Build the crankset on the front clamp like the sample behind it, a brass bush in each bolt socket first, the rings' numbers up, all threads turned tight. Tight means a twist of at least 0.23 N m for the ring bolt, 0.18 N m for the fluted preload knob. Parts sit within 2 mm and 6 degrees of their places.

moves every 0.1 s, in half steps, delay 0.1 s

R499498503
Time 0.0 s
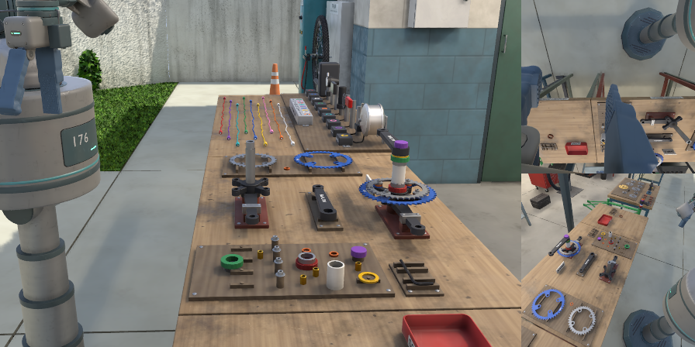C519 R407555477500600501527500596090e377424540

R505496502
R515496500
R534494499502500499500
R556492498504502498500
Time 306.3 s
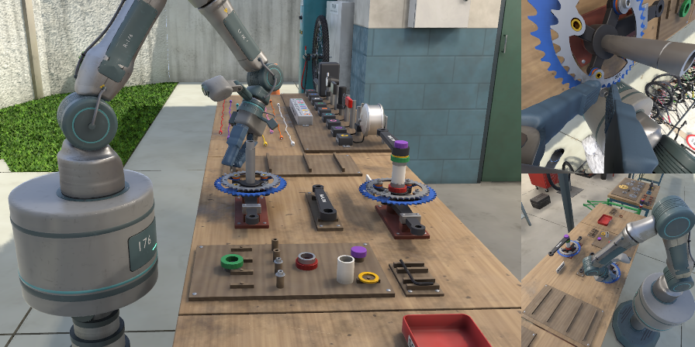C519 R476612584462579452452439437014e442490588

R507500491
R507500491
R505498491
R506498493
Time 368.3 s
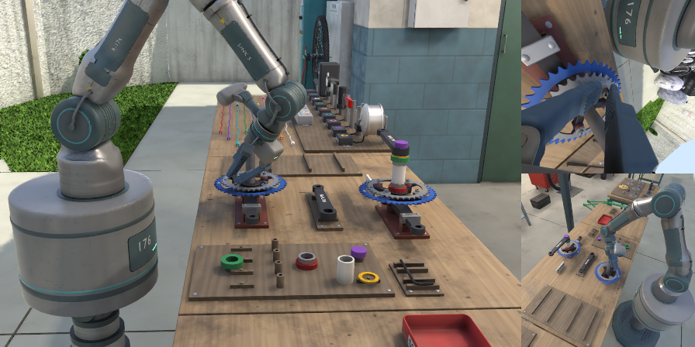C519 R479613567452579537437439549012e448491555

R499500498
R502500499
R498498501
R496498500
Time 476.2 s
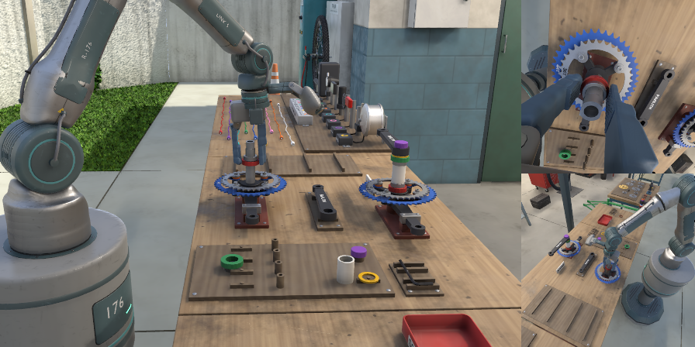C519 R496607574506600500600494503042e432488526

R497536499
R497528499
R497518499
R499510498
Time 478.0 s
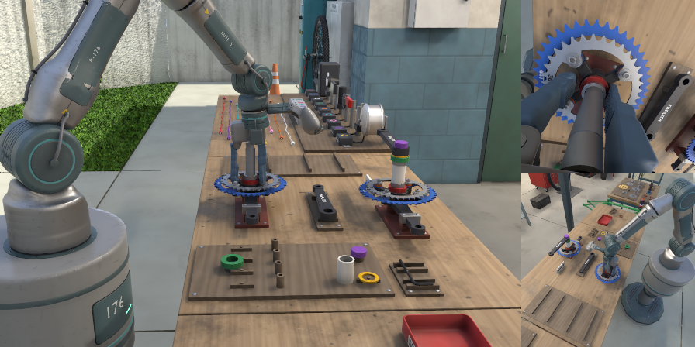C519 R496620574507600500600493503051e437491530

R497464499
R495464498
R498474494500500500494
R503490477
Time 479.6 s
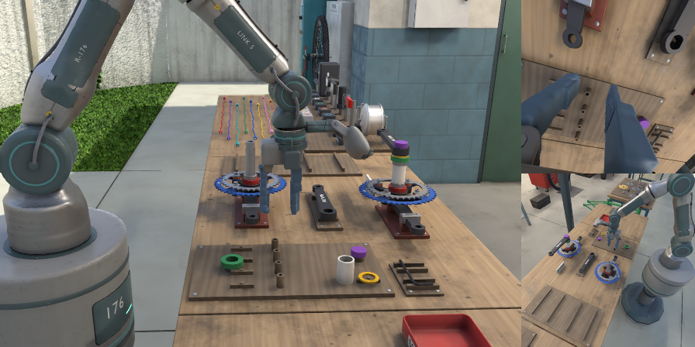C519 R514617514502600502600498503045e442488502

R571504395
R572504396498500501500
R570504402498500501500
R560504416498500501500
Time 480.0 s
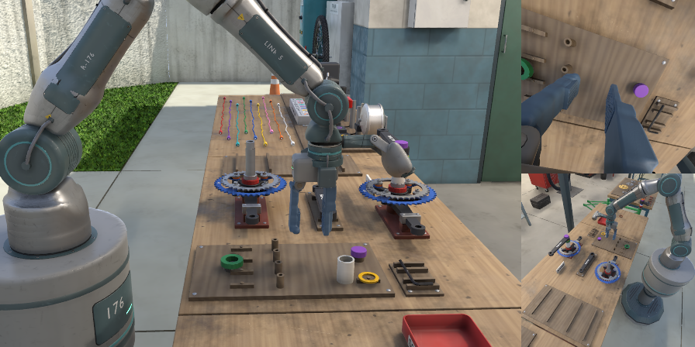C519 R526618494501600501600499503045e453494493

R548502432
R533500454
R520500470
R508500488
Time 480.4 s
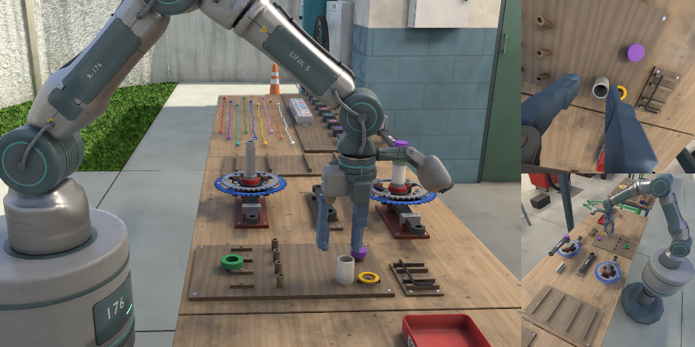C519 R538619478499600501600501503045e460501486

R503498497
hold
hold
hold
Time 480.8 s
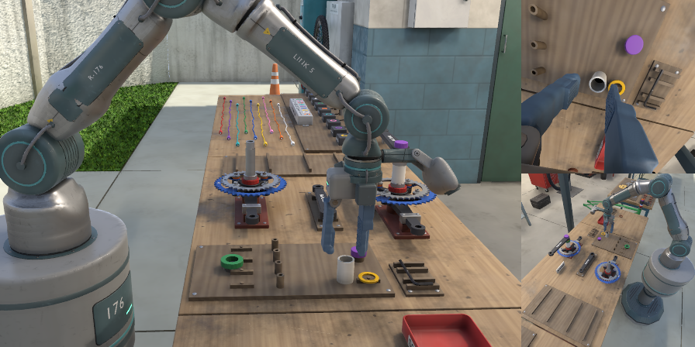C519 R540620475500600500600500503045e461501485

hold
hold
R496498502
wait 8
R498504501500500500494
R497510499
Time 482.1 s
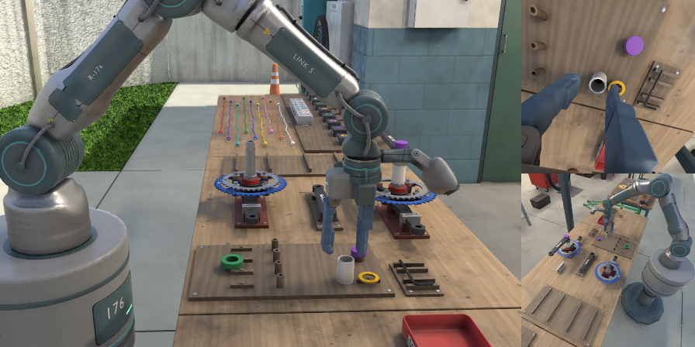C519 R540620475500600500600500503045e461501486

R497522499
R496528500501500502500
R496528500
R497522499
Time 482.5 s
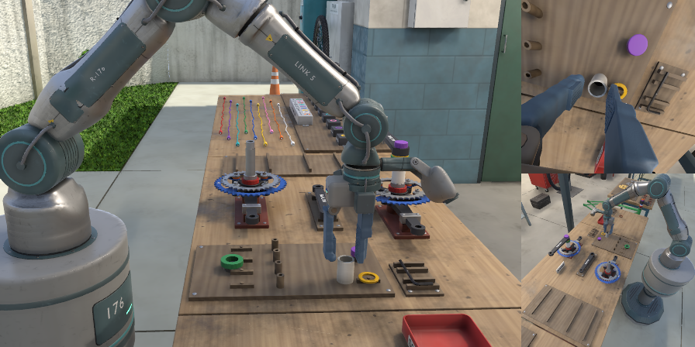C519 R540624475499600500600501503039e463503485

R496516500
R496508500
hold
R497498499
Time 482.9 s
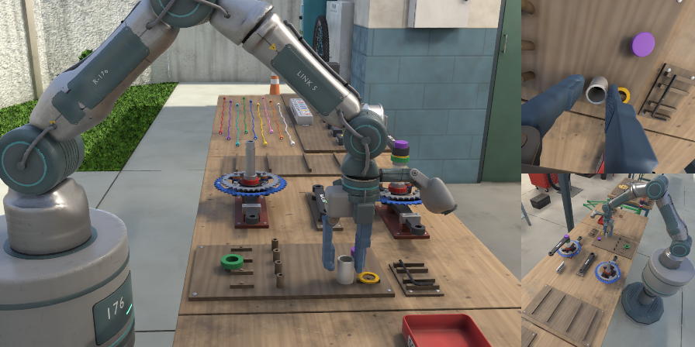C519 R539629475499600501600501503039e465505485

R497498499499500498485
hold
R498498501500500500500
hold
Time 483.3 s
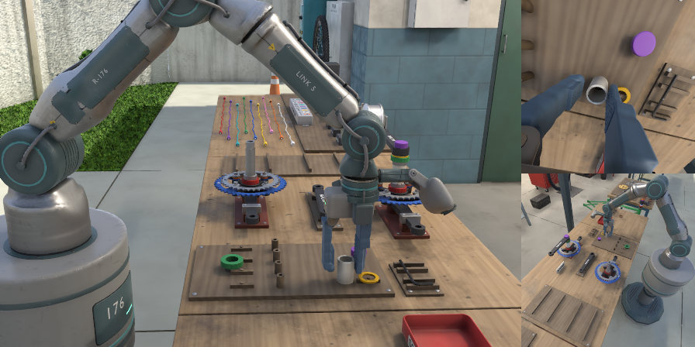C519 R539629475500600500600500503038e465505485

hold
hold
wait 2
R497476499
R495456504
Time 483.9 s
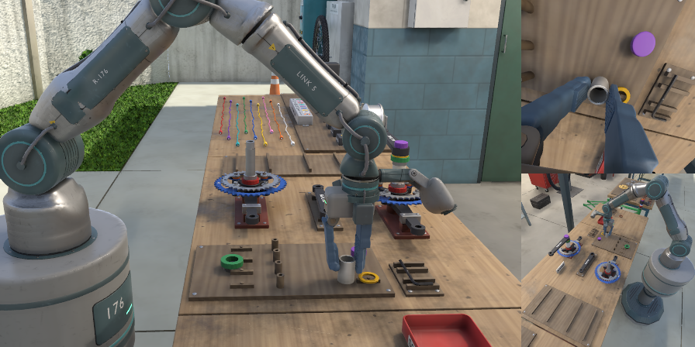C519 R539629475499600500600501503029e465505485

R487454521
R475468545
R462466576
R453456600
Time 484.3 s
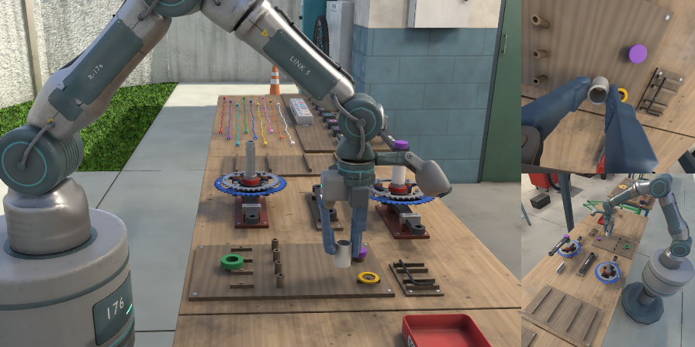C519 R537621480499600500600500503029e460500488

R446450614
R444448614
R444450614
R444450614
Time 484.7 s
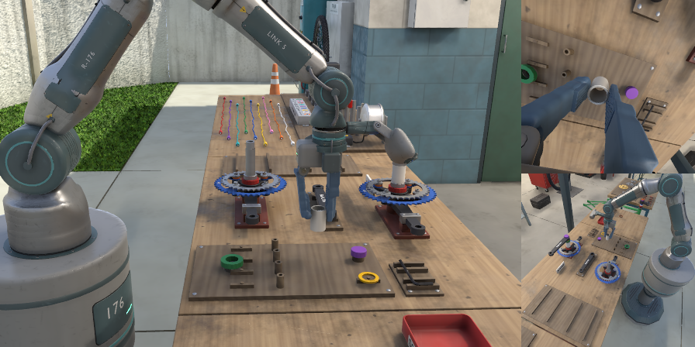C519 R529613499500600499600500503029e449492498

R446450614
R444448614
R444448614
R444450614
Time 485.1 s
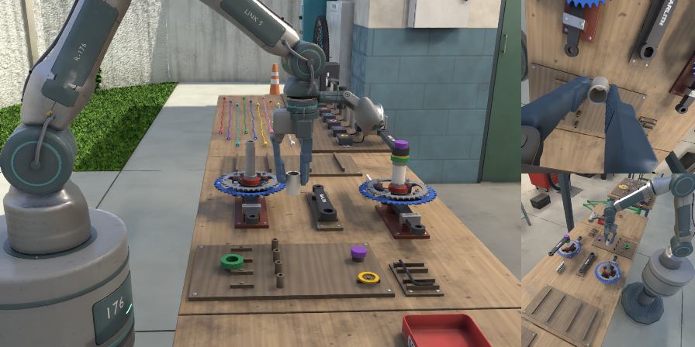C519 R516602527500600499600500503029e438486506

R446450614
R446448614
R446450614
R446452609
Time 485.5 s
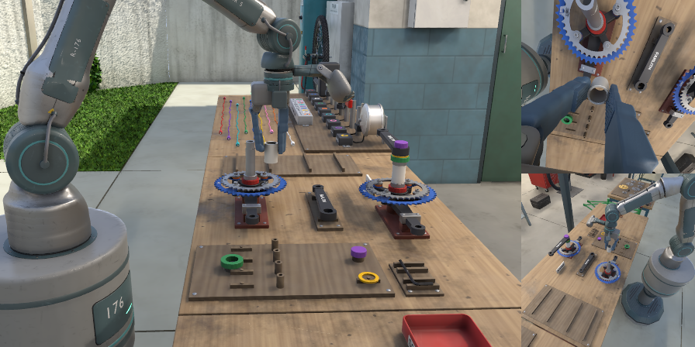C519 R507593548500600499600500503029e429483513

R453458595
R462470576
R477492549
R488510524
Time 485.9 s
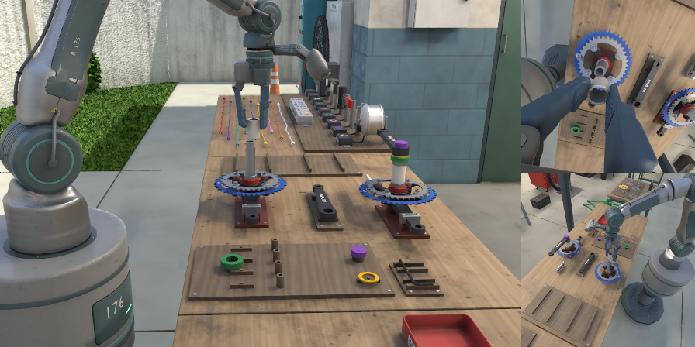C519 R497584570500600499600500503029e425483518

R494512507
R496504500
hold
hold
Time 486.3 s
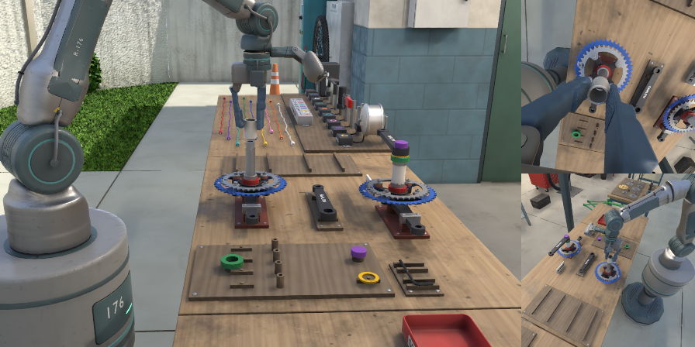C519 R495585575499600500600501503029e426484520

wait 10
R498500496
R497504497
R497506497
R497506497
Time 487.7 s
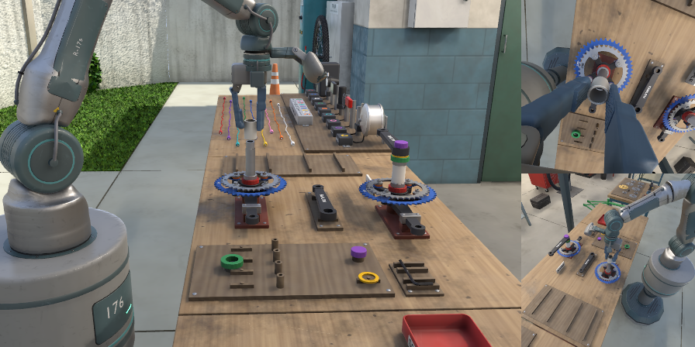C519 R495586574499600500600501503029e426484520

R497506499
R497508499
R497506499
R497502499
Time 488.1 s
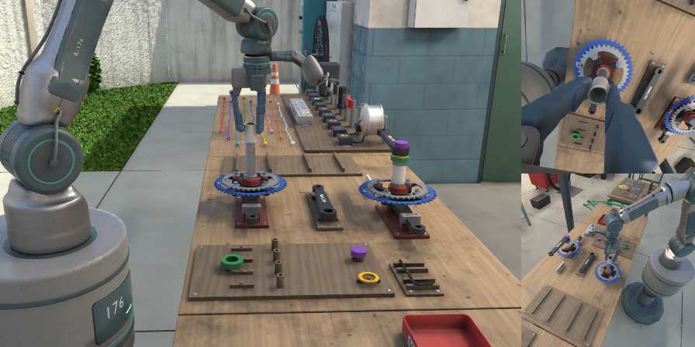C519 R495588574499600500600501503029e426484521

hold
hold
R497508497
R497522497
R497542499
